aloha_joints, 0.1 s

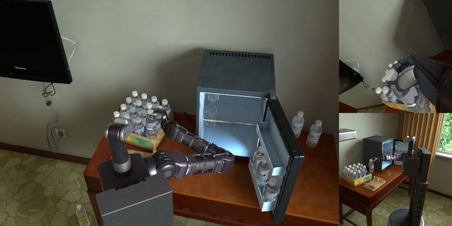R joints -5 67 0 133 10 -40 146, 497 -255 275, 72 68 -16, 67 -73 -7, 24, tips 14 20 105, 20 58 105, 5 56 105, -9 36 47, -18 35 43. Torso joints 629. Base. Camera -770 103 1425, 71 -26 -66, -37 -93 -3
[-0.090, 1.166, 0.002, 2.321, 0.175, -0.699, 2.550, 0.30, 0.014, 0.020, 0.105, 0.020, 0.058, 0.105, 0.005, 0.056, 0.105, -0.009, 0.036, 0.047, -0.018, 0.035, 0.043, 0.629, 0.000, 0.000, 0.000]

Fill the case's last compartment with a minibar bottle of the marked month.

[0.148, 1.112, -0.198, 2.216, 0.207, -0.698, 2.482, 0.11, 0.018, 0.040, 0.099, 0.019, 0.047, 0.102, 0.005, 0.048, 0.102, -0.009, 0.036, 0.047, -0.018, 0.035, 0.043, 0.629, 0.000, 0.000, 0.000]
